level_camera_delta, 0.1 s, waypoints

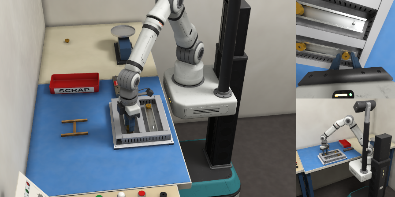R -71 1064 1332, -1 100 0, 44 0 -90, 33. Base. Camera 1959, 0 57 82, 100 0 0

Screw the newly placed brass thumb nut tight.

R500500500500502500467 B499500500
